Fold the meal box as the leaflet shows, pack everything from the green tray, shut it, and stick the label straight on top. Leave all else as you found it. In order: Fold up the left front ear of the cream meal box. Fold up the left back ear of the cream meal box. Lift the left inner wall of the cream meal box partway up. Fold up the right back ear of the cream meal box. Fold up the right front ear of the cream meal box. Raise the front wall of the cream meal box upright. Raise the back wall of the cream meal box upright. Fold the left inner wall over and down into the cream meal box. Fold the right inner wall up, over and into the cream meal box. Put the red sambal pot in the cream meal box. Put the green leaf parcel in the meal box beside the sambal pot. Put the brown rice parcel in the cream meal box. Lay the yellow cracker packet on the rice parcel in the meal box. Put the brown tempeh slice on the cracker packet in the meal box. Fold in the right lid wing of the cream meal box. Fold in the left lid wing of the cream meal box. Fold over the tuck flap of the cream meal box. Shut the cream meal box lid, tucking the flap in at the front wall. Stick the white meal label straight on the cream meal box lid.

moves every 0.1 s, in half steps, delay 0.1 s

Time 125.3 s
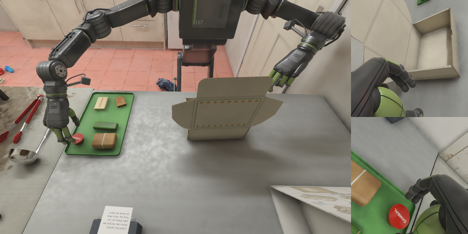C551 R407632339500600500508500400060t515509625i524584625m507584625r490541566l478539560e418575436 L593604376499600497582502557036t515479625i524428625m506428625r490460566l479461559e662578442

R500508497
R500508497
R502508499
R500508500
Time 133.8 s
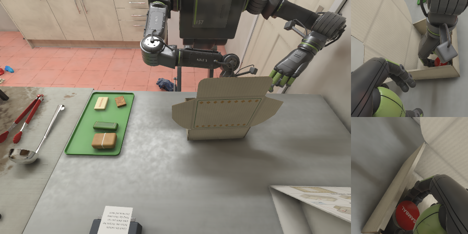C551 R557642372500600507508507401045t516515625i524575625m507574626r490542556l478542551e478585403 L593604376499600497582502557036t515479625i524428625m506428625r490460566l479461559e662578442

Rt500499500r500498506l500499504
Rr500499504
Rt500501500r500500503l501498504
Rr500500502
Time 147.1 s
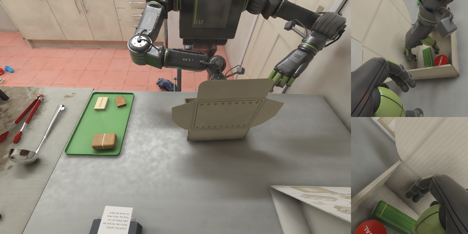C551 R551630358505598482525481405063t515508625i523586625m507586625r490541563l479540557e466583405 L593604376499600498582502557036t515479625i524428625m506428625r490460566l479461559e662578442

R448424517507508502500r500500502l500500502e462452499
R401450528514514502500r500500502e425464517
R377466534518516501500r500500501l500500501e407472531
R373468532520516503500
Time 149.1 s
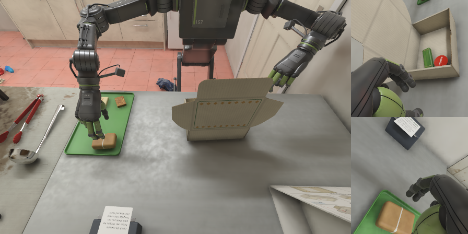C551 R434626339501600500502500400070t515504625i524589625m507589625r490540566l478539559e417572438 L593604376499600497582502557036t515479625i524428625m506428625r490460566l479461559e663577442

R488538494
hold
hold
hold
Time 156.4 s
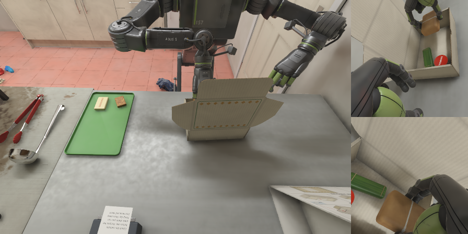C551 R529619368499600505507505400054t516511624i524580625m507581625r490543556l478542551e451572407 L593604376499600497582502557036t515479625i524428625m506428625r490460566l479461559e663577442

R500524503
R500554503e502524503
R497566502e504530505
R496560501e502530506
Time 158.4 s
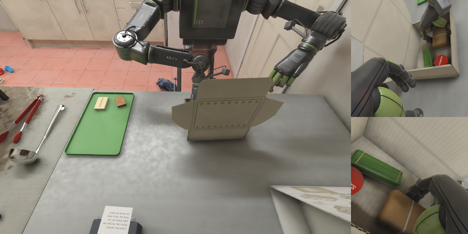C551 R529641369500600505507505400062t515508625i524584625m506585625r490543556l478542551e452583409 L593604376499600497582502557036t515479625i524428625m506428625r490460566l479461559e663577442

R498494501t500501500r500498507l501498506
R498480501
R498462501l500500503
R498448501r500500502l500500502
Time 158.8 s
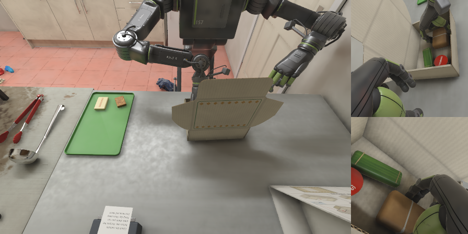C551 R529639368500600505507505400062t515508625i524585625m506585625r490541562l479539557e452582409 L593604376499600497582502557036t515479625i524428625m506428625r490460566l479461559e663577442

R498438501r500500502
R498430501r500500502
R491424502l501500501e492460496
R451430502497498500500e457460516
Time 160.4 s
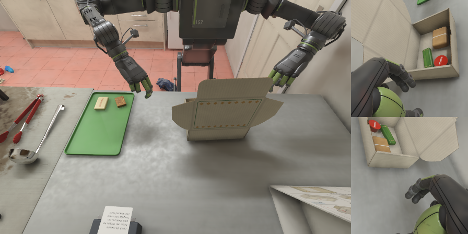C551 R464613379500600500582500443062t515508625i524585625m506585625r490541566l479539559e408566457 L593604376499600497582502557036t515479625i524428625m506428625r490460566l479461559e663577442

R383498529500436500500
R383508529501442502500e502496486
R385522528501452502500
R391540525500468503500
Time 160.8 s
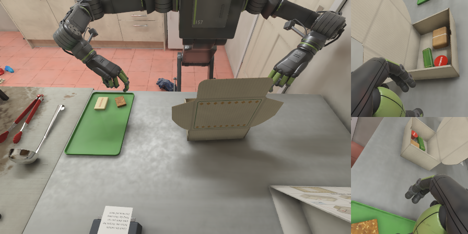C551 R438614384501600500599499484062t515508625i524585625m506585625r490541566l479539559e407566459 L593604376499600497582502557036t515479625i524428625m506428625r490460566l479461559e662577442

R403558524501484502500
R426566519502494503500
R454566512
R479548506
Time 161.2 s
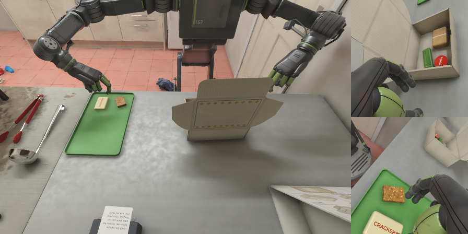C551 R416627389501600500600499498062t515508625i524585625m506585625r490541566l479539559e408569456 L592604376499600497582502557036t515479625i524428625m506428625r490460566l479461559e663577442

R495520504
R502502503
hold
hold
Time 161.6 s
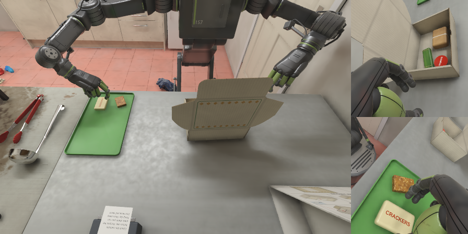C551 R414631389500600500600500499062t515508625i524585625m506585625r490541566l479539559e409570456 L593604376499600497582502557036t515479625i524428625m506428625r490460566l479461559e663577442

hold
R503496500
R506496501
hold
hold
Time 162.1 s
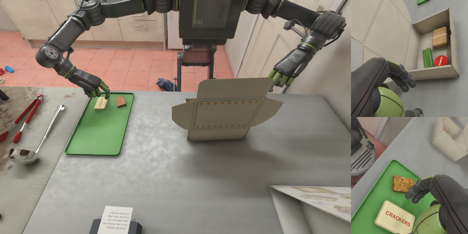C551 R414631389500600500600500499062t515508625i524585625m506585625r490541566l479539559e409570456 L593604376499600497582502557036t515479625i524428625m506428625r490460566l479461559e663577442

hold
R501500502
R500504500500498500500
R502508499
R503510500498498501500
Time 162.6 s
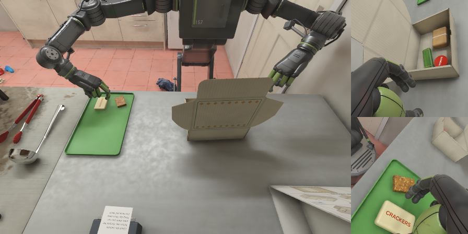C551 R415633389500600501600500500062t515508625i524585625m506585625r490541566l479539559e409570455 L593604376499600497582502557036t515479625i524428625m506428625r490460566l479461559e663577442

R501508502498498501500
R500508500500498500500
R502508499500498500500
R502510499500498500500
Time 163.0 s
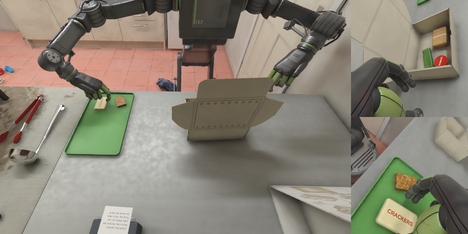C551 R415635389500600500600500501062t515508625i524585625m506585625r490541566l479539559e409571454 L593604376499600497582502557036t515479625i524428625m506428625r490460566l479461559e663577442

R501510502500498500500
R501508502500498500500
R501508502
R503508500
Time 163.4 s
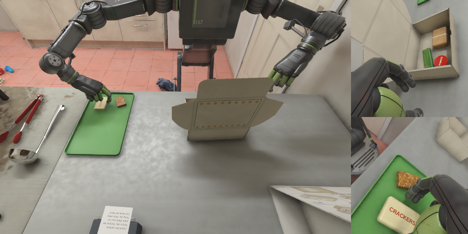C551 R415637388500600500600500502062t515508625i524585625m506585625r490541566l479539559e410572453 L593604376499600497582502557036t515479625i524428625m506428625r490460566l479461559e663577442

R501508502
R501508502
R501508502
R501508502
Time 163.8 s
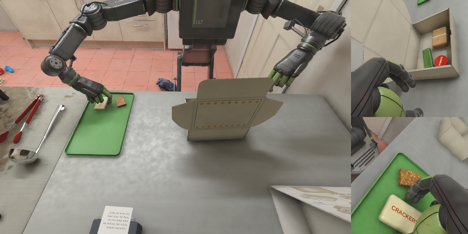C551 R415640388500600500600500502062t515508625i524585625m506585625r490541566l479539559e410573453 L593604376499600497582502557036t515479625i524428625m506428625r490460566l479461559e663577442

R501508502
R501508502
hold
hold
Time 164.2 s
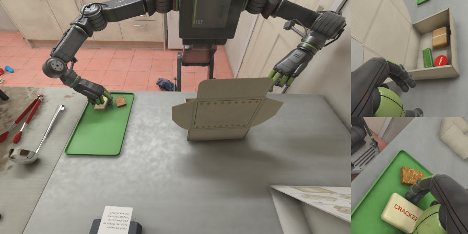C551 R415642388500600500600500502062t515508625i524585625m506585625r490541566l479539559e410574452 L593604376499600497582502557036t515479625i524428625m506428625r490460566l479461559e663577442

Rt500502500i500498500m500498500
Rt500505500i500495500m500495500
hold
Rt500504500i500495500m500495500
Rt500504500i500495500m500495500
Rt500504500i500495500m500495500
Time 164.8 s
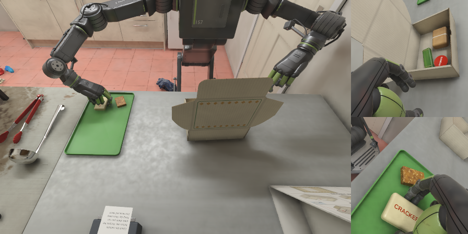C551 R415642388500600500600500502051t516513625i524579625m506579625r490541566l479539559e410574452 L593604376499600497582502557036t515479625i524428625m506428625r490460566l479461559e663577442

Rt499504500i500495500m500495500
Rt500501500i500499500m500499500
Rt500506499i499498499m500498499r500500499l500500499
Rt501510499i499497500m500497499r500500497l500500497
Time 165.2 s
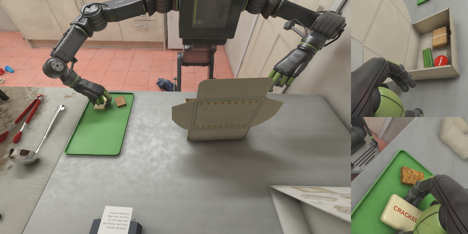C551 R415642388500600500600500502047t515514625i524576626m506576626r490541566l479539559e410574452 L593604376499600497582502557036t515479625i524428625m506428625r490460566l479461559e663577442

Rt501509499
Rt501509499i500495499m500495499r500500497l501500497
Ri500494499m500494499r500500497
Rt500509499l501501498
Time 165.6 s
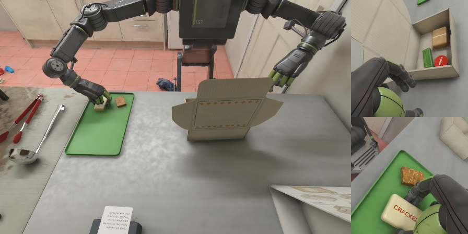C551 R415642388500600500600500502045t515516624i523576626m506576625r490541562l479540556e410574452 L593604376499600497582502557036t515479625i524428625m506428625r490460566l479461559e663577442

Rr500500497l500500498
hold
R504474502m500496499r500501497l500500498
R507442500
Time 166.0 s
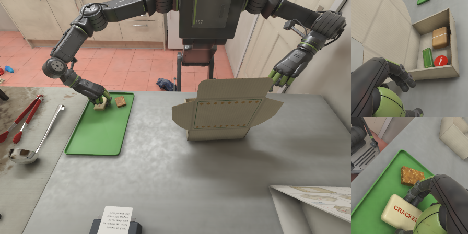C551 R415642388500600500600500502044t515516624i524575625m507575625r490540559l479540554e410574452 L593604376499600497582502557036t515479625i524428625m506428625r490460566l479461559e663577442

R526420495500514500500
R557418489501530502500r499501498l500501499
R582424482501540502500
R597430479500548500500
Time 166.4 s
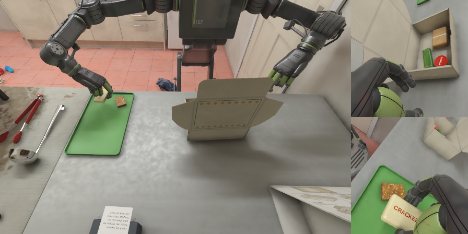C551 R425624386499600501599501484044t515516624i524574625m507575625r490542556l479541552e407568459 L593604376499600497582502557036t515479625i524428625m506428625r490460566l479461559e663577442

R607444476502554499500t501509499r500501499l500501499
R615456472502556499500e496486508
R618474473503556500500e501492492
R621490473500556500500e505496476
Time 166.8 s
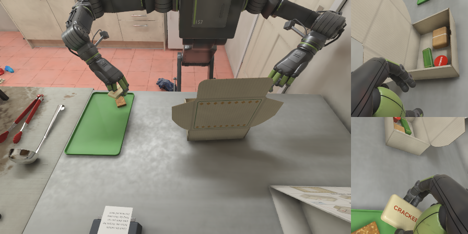C551 R449615380498600503584503446044t515516624i524574625m507575625r490543556l478542551e407565461 L593604376499600497582502557036t515479625i524428625m506428625r490460566l479461559e662577442

R621500473500556500500
R618500473500554500500
R619502474503554500500
R619502474503556500500
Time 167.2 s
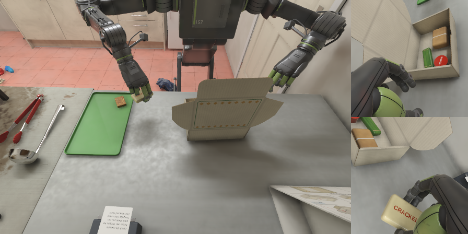C551 R474616374498600505556505418044t515516624i524574625m507575625r490543556l478542551e411566448 L593604376499600497582502557036t515479625i524428625m506428625r490460566l479461559e662577442

R619500472500558500500
R619500472500558500500
R616502477500550500500e589504389
R611506483500538500500
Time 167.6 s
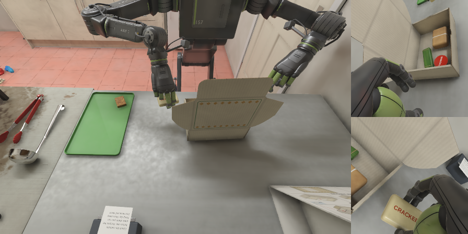C551 R500617368499600506519506402044t515516624i524574625m507575625r490543556l478542551e426568425 L593604376499600497582502557036t515479625i524428625m506428625r490460566l479461559e663577442

R602508492498524501500
R597512501498512501500
R593512507
R590512509e578510458
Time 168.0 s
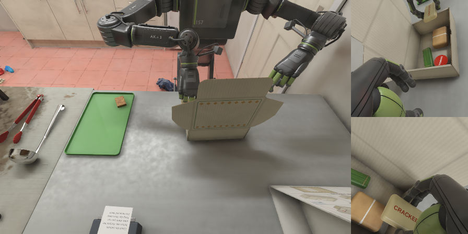C551 R522619367499600506508506400044t515516624i524574625m507575625r490543556l478542551e445571410 L593604376499600497582502557036t515479625i524428625m506428625r490460566l479461559e663577442

R566508507e557504472
R528502504
hold
hold
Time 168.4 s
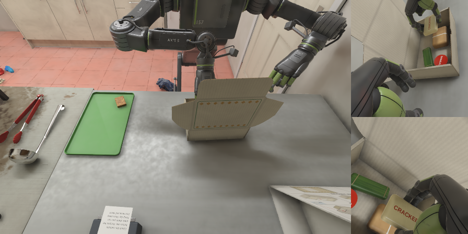C551 R531620368499600505508505400044t515516624i524574625m507575625r490543556l478542551e453572407 L593604376499600497582502557036t515479625i524428625m506428625r490460566l479461559e663577442

hold
hold
R497500502
hold
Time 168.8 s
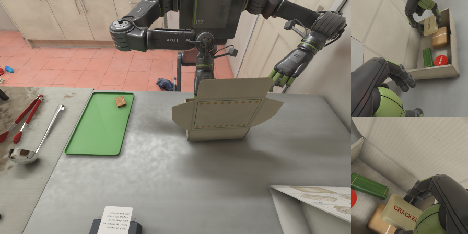C551 R531620368499600505508505400044t515516624i524574625m507575625r490543556l478542551e453572407 L593604376499600497582502557036t515479625i524428625m506428625r490460566l479461559e663577442

hold
R497502502
R497526502
R497550502
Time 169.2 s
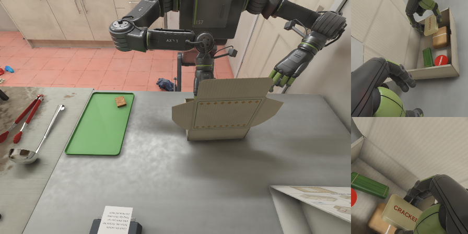C551 R531621368499600505508505400044t515516624i524574625m507575625r490543556l478542551e452572407 L593604376499600497582502557036t515479625i524428625m506428625r490460566l479461559e663577442

R498554501
R498546501
R497534502
R497522502
